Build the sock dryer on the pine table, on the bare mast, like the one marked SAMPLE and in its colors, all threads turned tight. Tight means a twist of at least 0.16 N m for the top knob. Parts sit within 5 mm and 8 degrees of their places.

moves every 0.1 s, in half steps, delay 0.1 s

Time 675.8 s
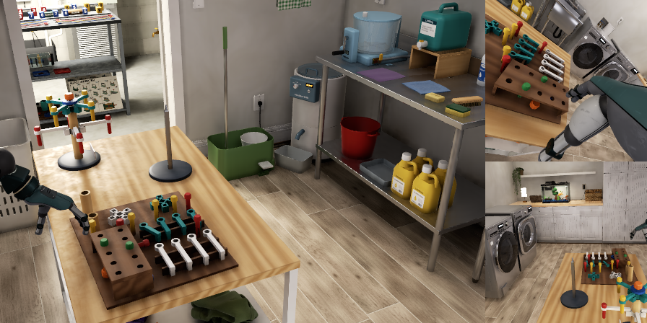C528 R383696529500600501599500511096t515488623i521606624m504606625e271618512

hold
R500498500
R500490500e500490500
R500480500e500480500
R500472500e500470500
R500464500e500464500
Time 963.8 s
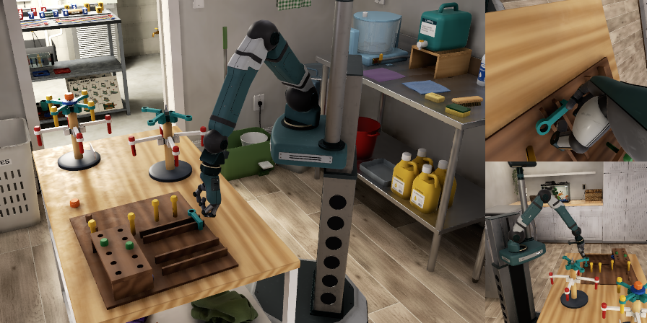C528 R465728605439577522553559439014t517526606i517568608m506543574e516600650

R505504507523424502500
R505504507522424500500
R503504508520426499500
R501506508518428497500
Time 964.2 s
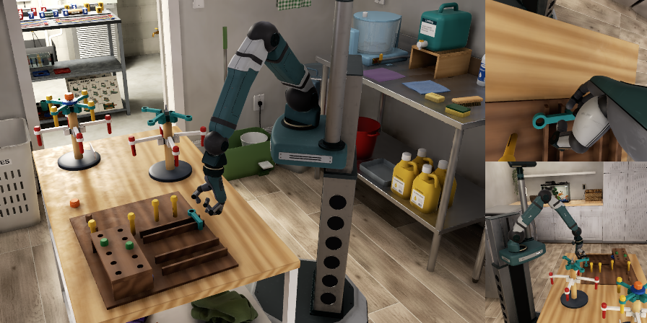C528 R466729605433574498574566485014t517526606i517568608m506543574e515601649

R499508506517430495500
R495510505515434493500
R492514499511446494500
R489516498507460495500
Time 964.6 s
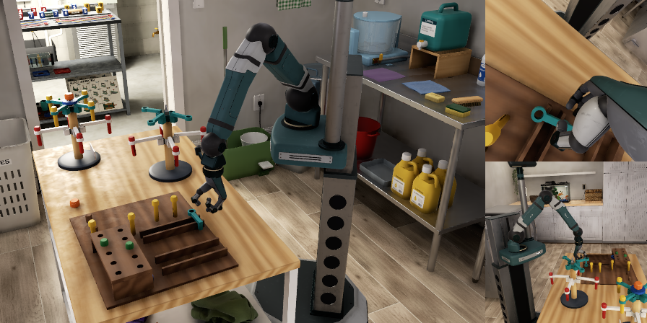C528 R466731606443578475573562529014t517526606i517568608m506543574e513603648

R491510497504480497500
hold
R500500500
hold
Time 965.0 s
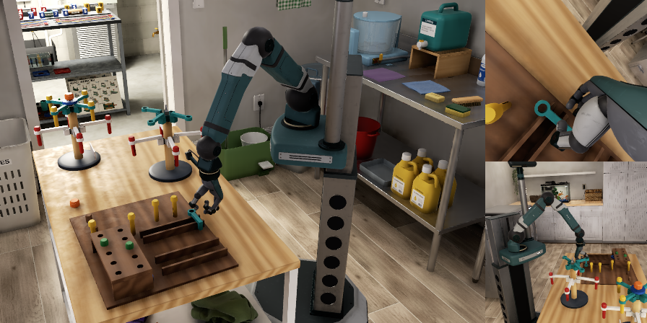C528 R465733605448580470569560540014t517526606i517568608m506543574e512605647

R500502500
R491512497
R484522493
R482526491
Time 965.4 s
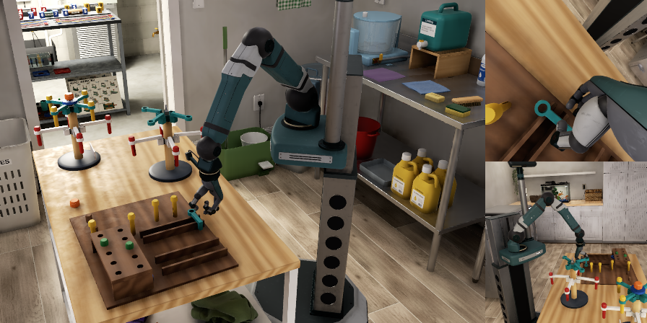C528 R464734605448580470569560539014t517526606i517568608m506543574e510607646

R486522492
R493514495
R498504498
hold
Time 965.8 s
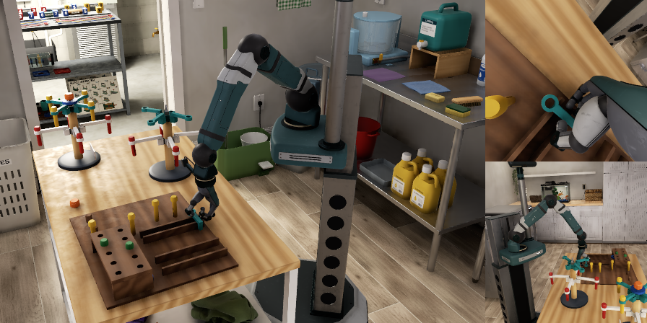C528 R462738603448580470569560540014t517526606i517568608m506543574e508610644

Rt500505500i501495500
hold
Ri500495500
Rt500502500i500495500
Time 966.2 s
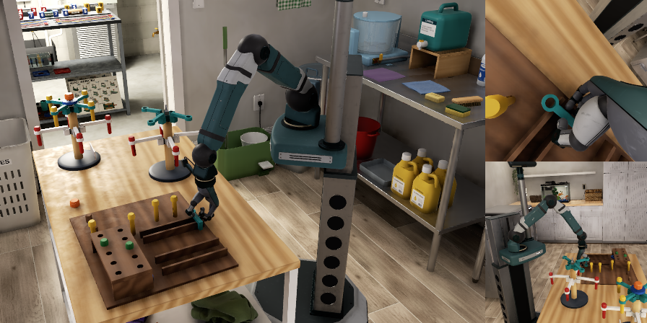C528 R462738603448580470569560539008t517530606i518563608m506543574e508610644

Ri500495500
Ri501495500
Rt500500499i500499499
Rt500502499i500498498m500500497
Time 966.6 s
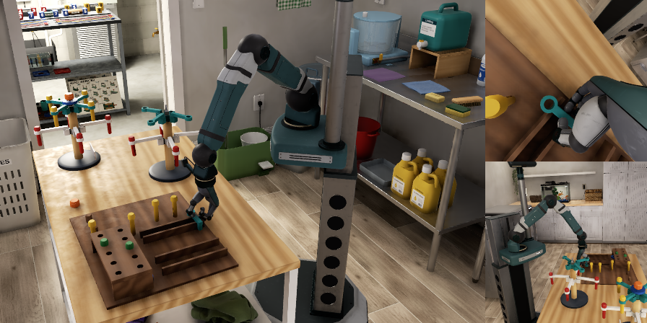C528 R462738603448580470569560539005t517531606i518559608m506543574e508610645

hold
Rt501504499i501497499m500500497
Rm500500497
Rm500500497
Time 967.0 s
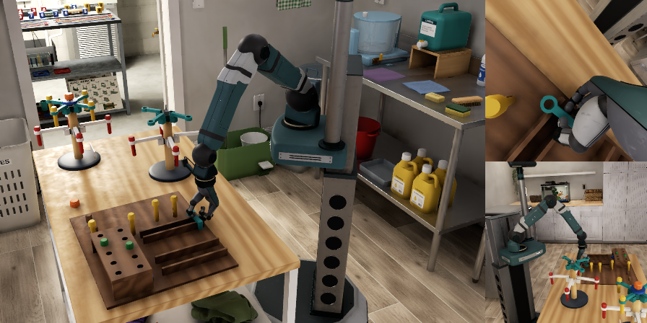C528 R462738603448580470569560539004t518532606i519559608m506543570e508609645

Ri500496498m500500497
R500498502
R500478502m500500497
R500454500
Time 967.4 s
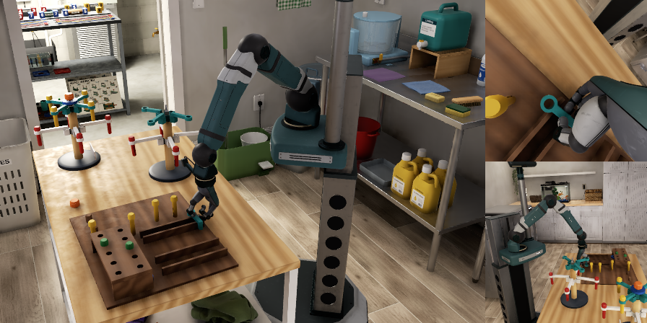C528 R462736603448580470569560540004t518532607i518559608m506543567e509608645

R500432500
R499422506500502500500m500501499
R491422530500508500500
R484428560500514500500
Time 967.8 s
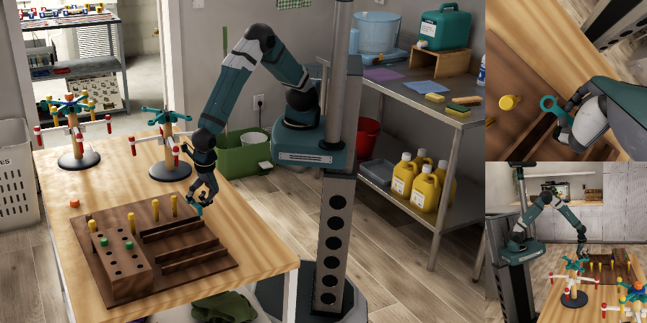C528 R461721606447580471570560538004t518532607i518559608m506544565e514600652

R480434585500518500500
R478438595500522500500
R475440602500524500500
R474440606500526500500
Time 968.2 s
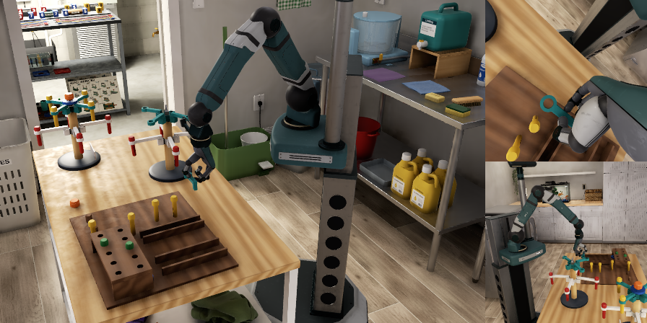C528 R457708625443579479575561527004t518532607i518559608m506544565e519591666

R472440608498528500500
R473438610500530500500
R473438612500530500500
R473438610500532500500
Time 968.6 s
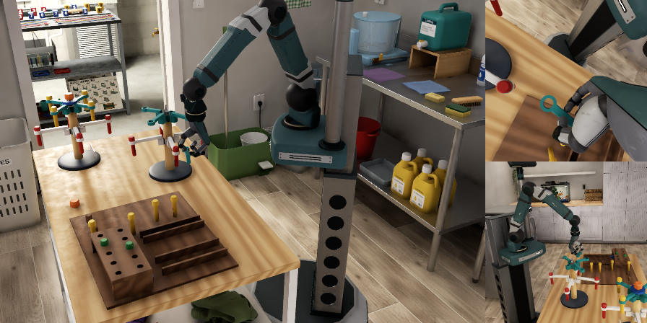C528 R451695648439579491578561511004t518532607i518559608m506544565e525585679

R473440610500532500500
R471440611500532502500
R471440613500532502500
R471438613500534502500
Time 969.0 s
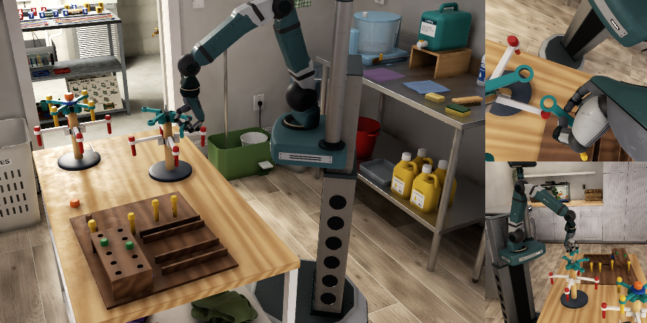C528 R446682672438578505578562493004t518532607i518559608m506544565e531582687

R471438613500534500500
R469442611500532500500
R469450611500530502500
R471464611500530502500
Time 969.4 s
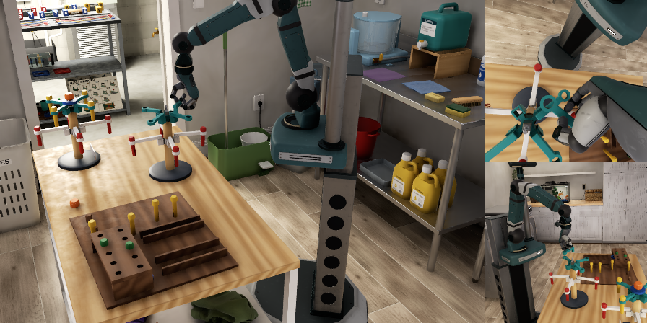C528 R440670695441578518574562476004t518532607i518559608m506544565e532581692

R474494604500528502500
R475524592500524500500
R482544560500516500500
R491552528500508502500
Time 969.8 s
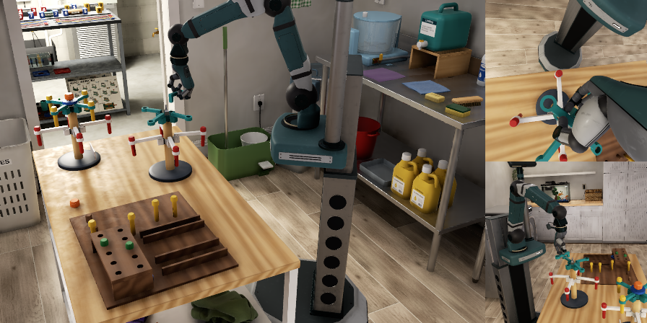C528 R435673714444578528569562464004t518532607i518559608m506544565e526583696

R497536509
hold
R500502500500500500500t499502498
hold
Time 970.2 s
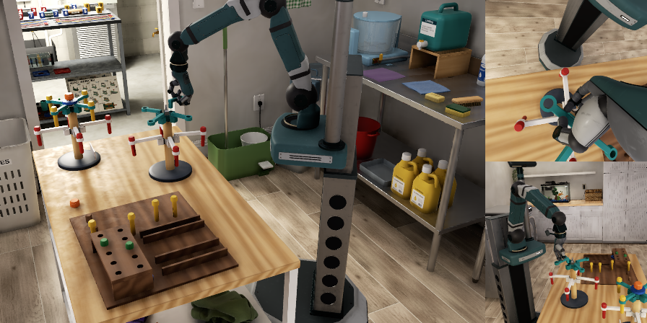C528 R435678715444578529568563463004t518532607i518559608m506544565e524584697

hold
hold
R498510502499500496500
R497520505498500490500
R496524503
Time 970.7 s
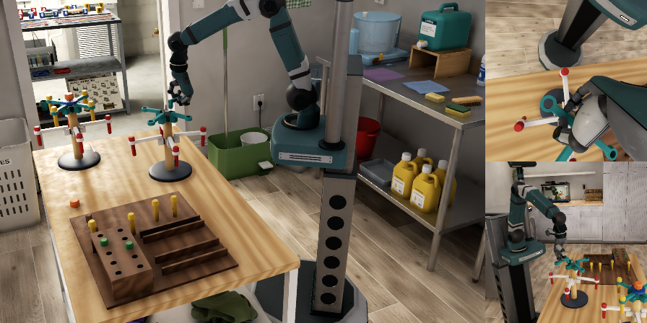C528 R435679715446579528570561463004t518532606i518559608m506544565e521585697

R500522500
R502512500
hold
hold
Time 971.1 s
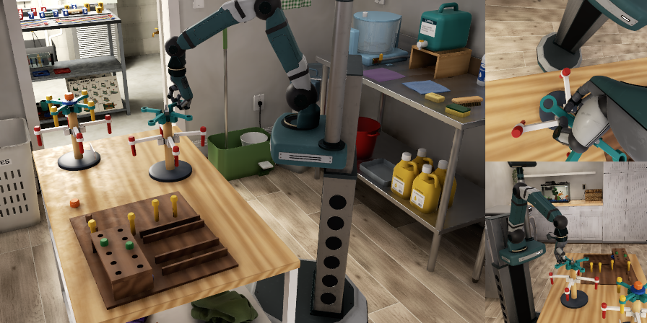C528 R435683715447580528571560463004t518532606i518559608m506544565e520586697

hold
R499500496
R499502494500500502500t499501499i501497499m500500501
R499512496501500504500t499500499m500500502
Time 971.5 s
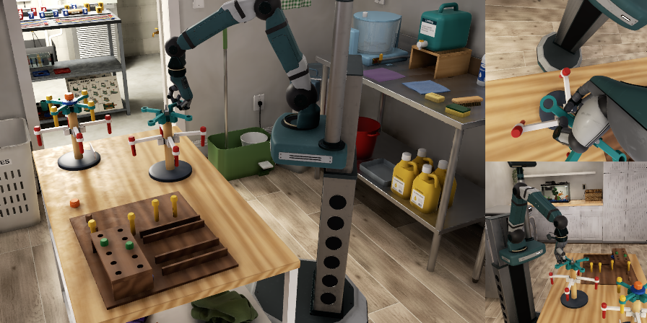C528 R435683715447580528571560463004t518532607i518559608m506544565e520586697

R500520498501500504500m500500503
R502516498i500498499
Rm500499502
R500500500m500499502
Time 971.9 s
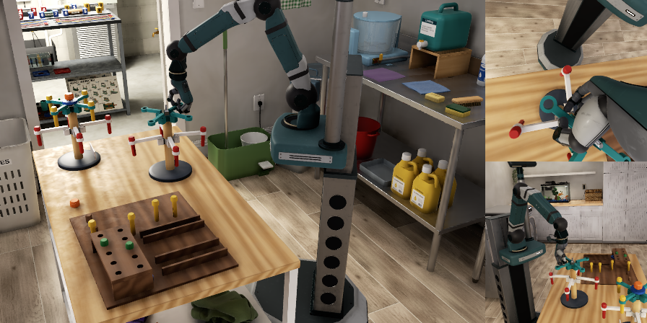C528 R435686714446579528570561463005t517532606i518559608m506544568e519586697

Rm500500502
Rt500500499
Rt500500499i500499500m500500499
Rt500499500i500501500
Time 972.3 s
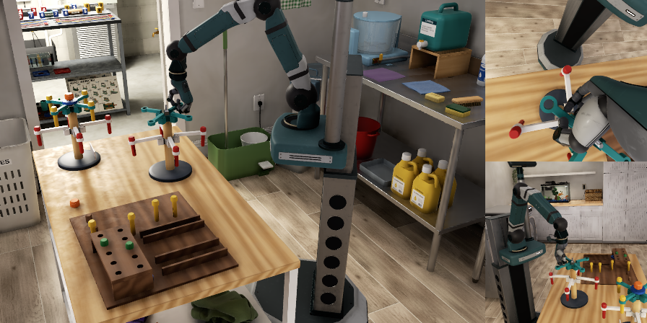C528 R435686715446579528570561463005t517531606i518559608m506544569e519586697

Rt500497500i500504500
Rt500494502i500506500
Rt500493500i499510499m500500503
Rt500495500m500500504
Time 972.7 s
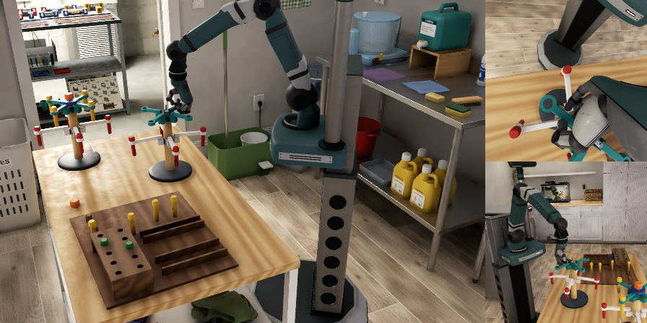C528 R435686714446579528570561463014t517526607i518566608m506543569e519586697

Rm500500504
Rm500500503
hold
hold
R510488496
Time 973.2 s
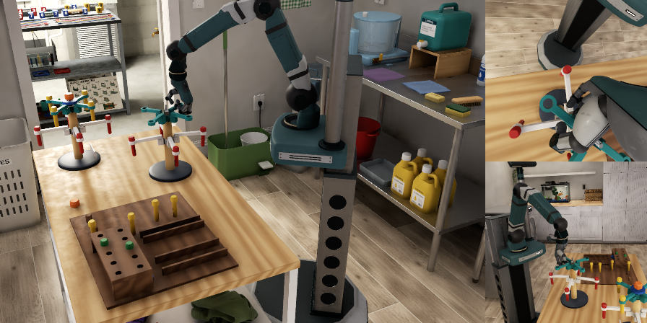C528 R435686714446579528570561463019t517523606i517571607m506543574e519586697

R517474491
R523468490500498500500
R521472490
R511484494500498500500
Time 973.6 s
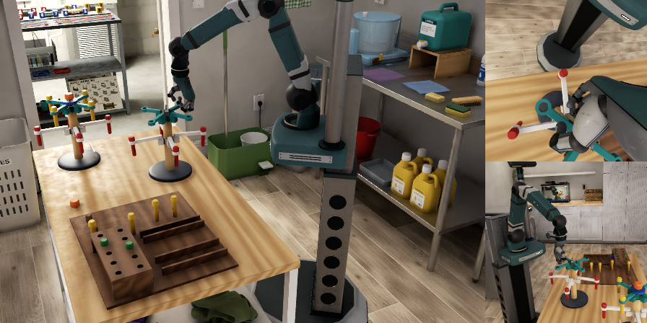C528 R438681713445579528570561463019t517523606i517571607m506543574e525583696

Rm500500501
hold
hold
Rt500500501i499501502
Rt500495509i498508511
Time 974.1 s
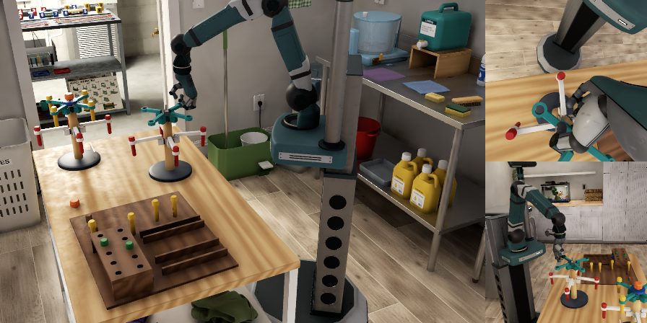C528 R439680712445579528570561464019t517523606i517571607m506543575e526583696

Rt502482517i498521517
Rt500472515i499527513
Rt499472507i500521505
hold
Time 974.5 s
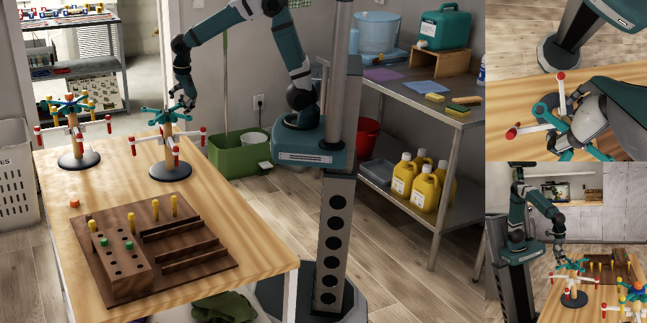C528 R439680712445579528570561464055t518500624i515597625m506543575e526583696

Rt498492499i501505499
Rt498497499
Ri500502499
hold
R500484500
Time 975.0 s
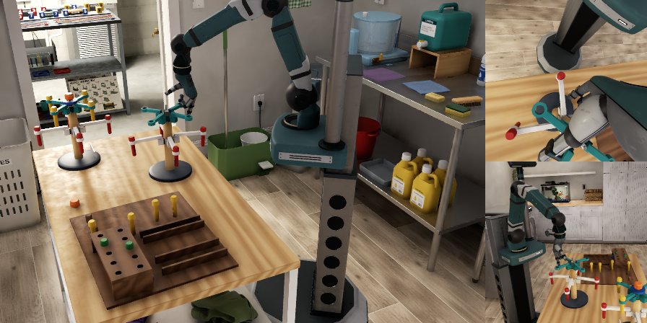C528 R439680712445579528570561464070t516488623i515604624m506543575e526583696

R500460498500502500500
R501432484500510502500
R501408461499524506500
R500422433498542511500
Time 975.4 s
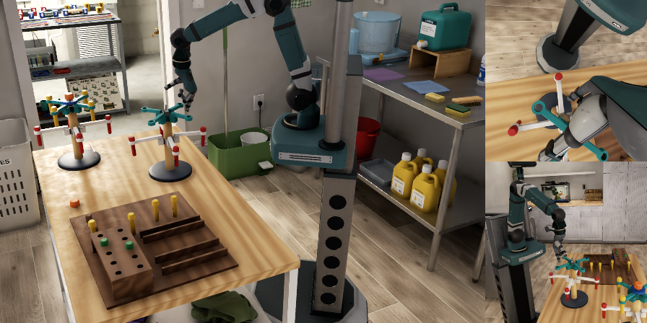C528 R439669710446578530567562460069t515488623i515601625m506543575e531582694

R500468407494562513500
R497514391490574514500
R495540389486576515500
R497548391484576513500
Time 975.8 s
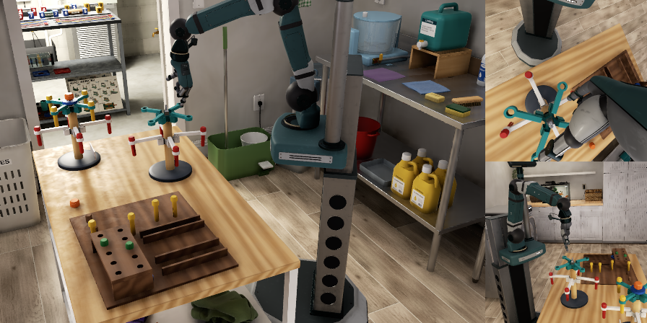C528 R439664692457576549537564433069t515488623i515601625m506543575e533581690

R497550391480576512500
R498550393477576510500
R498548397475574510500
R499546399473574509500
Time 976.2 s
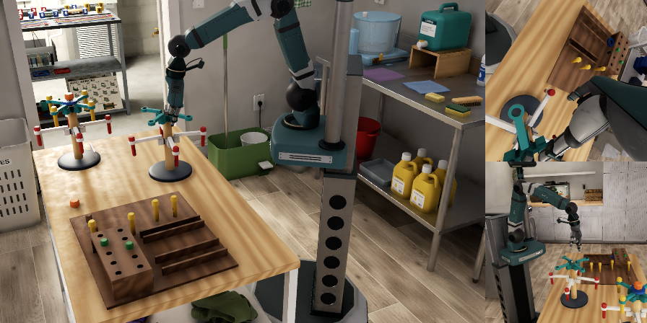C528 R439674671480581556490555417069t515488623i515601625m506543575e528583686

R499546401471574507500
R499546403468572504500
R500546405468572502500
R500544409466572502500
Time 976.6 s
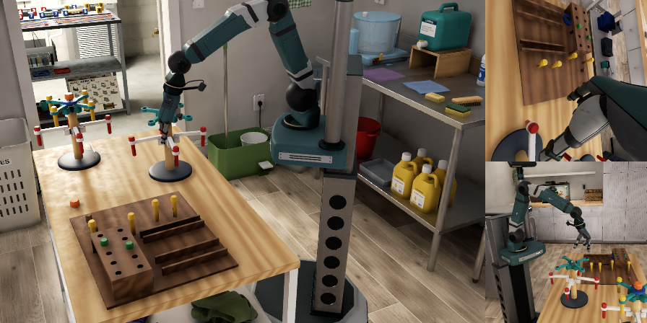C528 R439683651504591542445537425069t515488623i515601625m506543575e523585681

R501544411464570500500
R501544413461570499500
R503546412461570497500
R503546414459568495500
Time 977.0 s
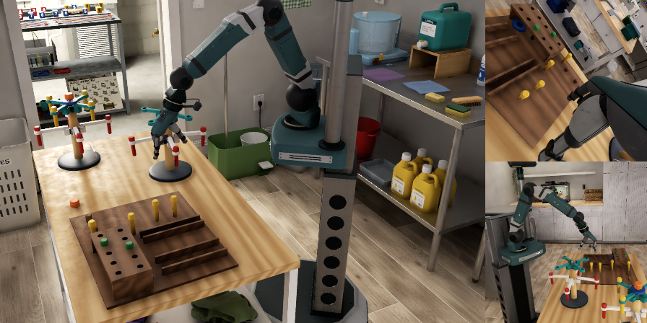C528 R439692632518598511414521454069t515488623i515601625m506543575e519588675

R504546416458566493500
R504548416456566491500
R504548416453564488500
R506546416453564486500
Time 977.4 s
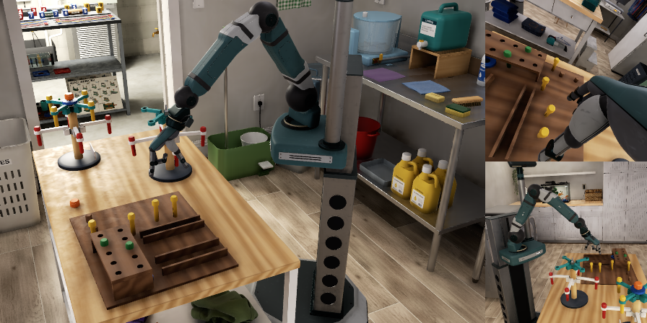C528 R440702613520594472402519494069t515488623i515601625m506543575e514592668

R506546418451562484500
R506548418450560482500
R506548416450558480500
R505548414450556478500
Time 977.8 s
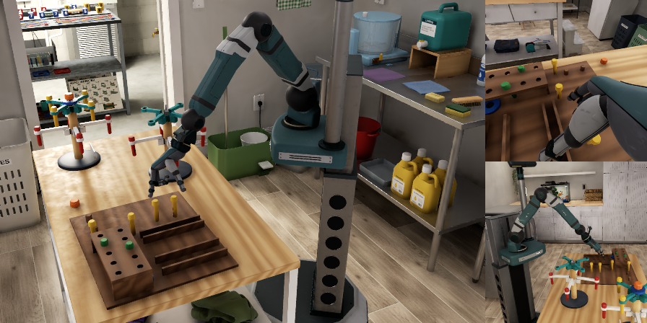C528 R440711594510575435410535527069t515488623i515601625m506543575e509599658

R506550416449554474500
R506548416448552472500
R504548416450548472500
R501544425457540475500
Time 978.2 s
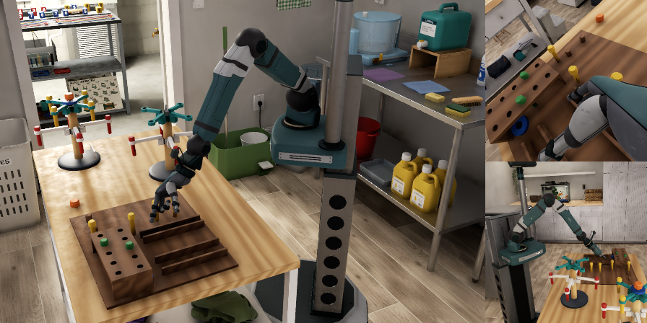C528 R441720575491547412432562540069t515488623i515601625m506543575e505611646

R497538438468528481500
R497524458482516489500
R497510482
R499500496498502498500
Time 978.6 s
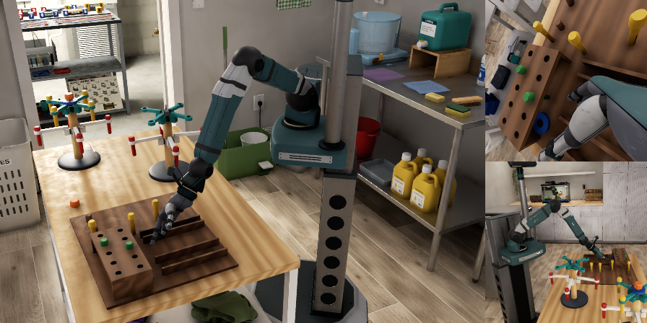C528 R440726563480531407448577537069t515488623i515601625m506543575e504619639

hold
hold
hold
R498502500
R492506489
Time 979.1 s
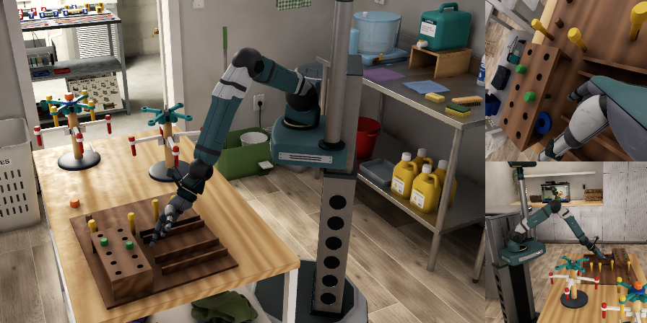C528 R439726563479530407448577537070t515488623i515602625m506543575e504619639

R484510476
R484512468500498500500
R488510466
R494504465500496500500
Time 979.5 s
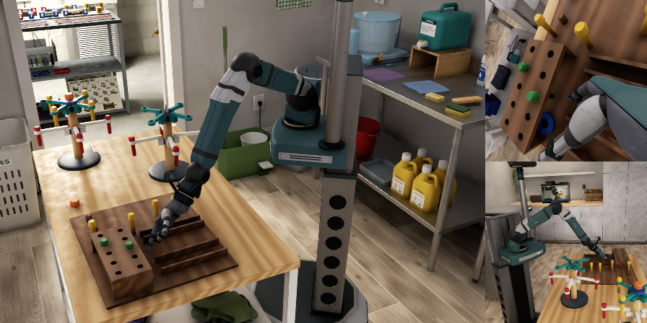C528 R437728558480530407448577536070t515488623i515602625m506543575e502624637

R500502464500496500500
R502500465500496500500
R504500465500496500500
R504498463500496500500
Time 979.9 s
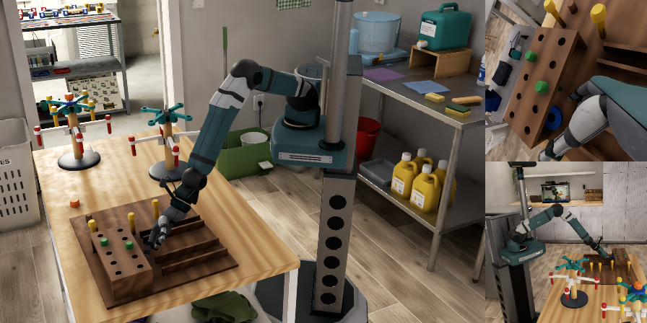C528 R437729550482530406447577535070t515488623i515602625m506543575e503627634

R503500461500496500500
R504500463500496500500
R504498463500496500500
R504500463500496500500
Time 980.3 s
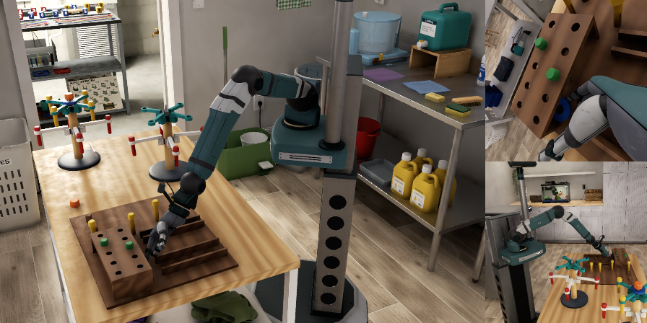C528 R437729542485531406446577533070t515488623i515602625m506543575e504631631

R504500463500496500500
R503500471500496500500
R502498479
R502502487
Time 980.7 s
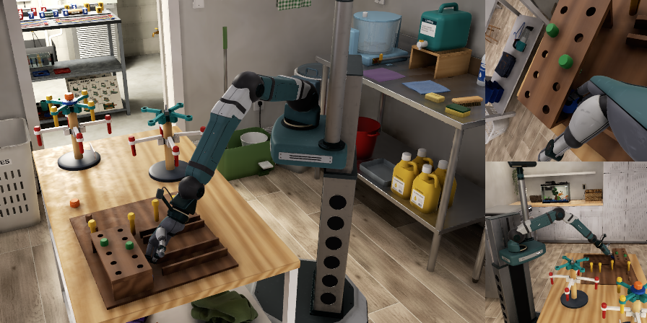C528 R438729535488531406445577532070t515488623i515602625m506543575e504635629

R501506492
R501510496
R500508500
R501506506
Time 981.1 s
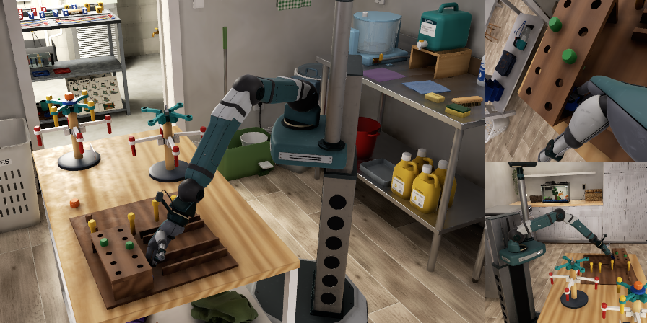C528 R438730533488531406445577532070t515488623i515602625m506543575e504637628

R500504510
R499502516
R498500523500502500500
R497500527i500504499
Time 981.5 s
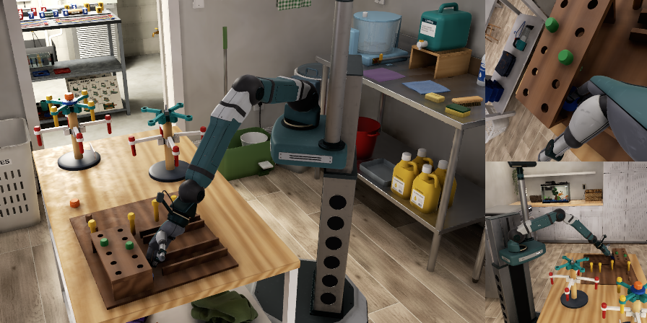C528 R438731536488531406445577532070t515488623i515602625m506543575e504635629

R497500527500502500500
R497500529500504500500
R497500529
R497500529500504500500i500502499
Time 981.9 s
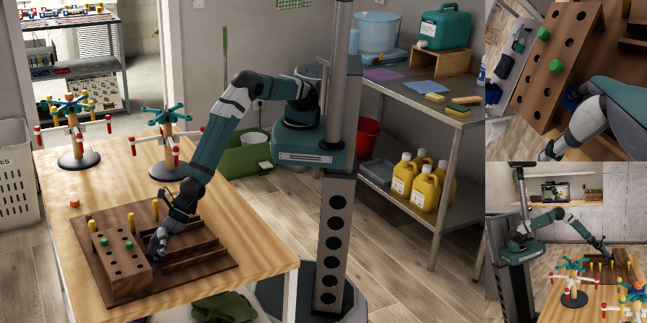C528 R437731542486530406446577533071t515488623i515605624m506543575e503632631

R499502529
R499504531500504500500
R499504531i500500501m500502501
R499504531500504500500
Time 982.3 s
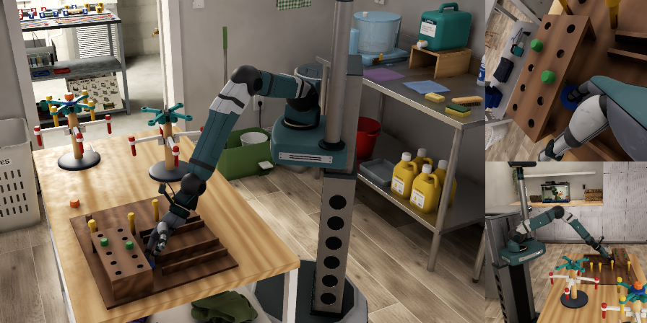C528 R437731548484530406446577534071t515488623i516606623m506543574e502629633

R499500529500504500500m500501500
R499500529
R497500527500504500500m500499500
R497500527
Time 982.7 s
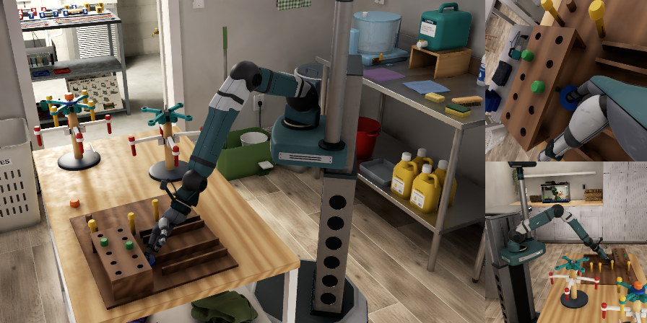C528 R436731554481530407447577536071t515488623i516604624m506544574e502627635

R498498525500504500500
R499492516i500503499
R499488508i500502499
R503484508
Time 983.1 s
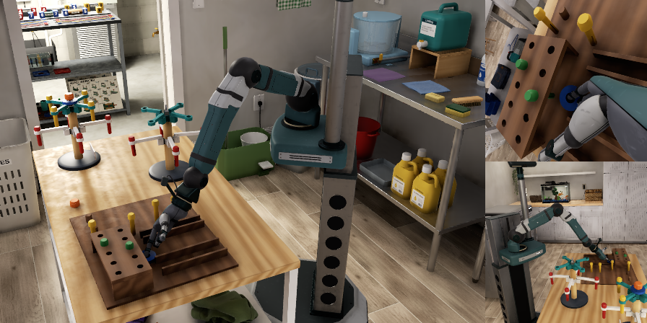C528 R436730558480530407448577536071t515488623i516605624m506543575e502624637

R506484513
R512488524
R516492532500502500500
R512496522
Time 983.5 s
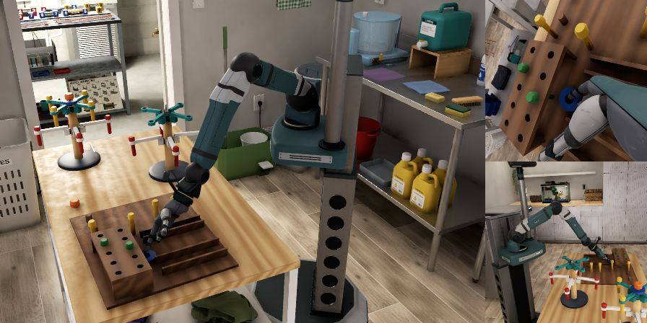C528 R438727562479530407448577537072t515488623i516606623m506543575e503620639

hold
hold
hold
hold
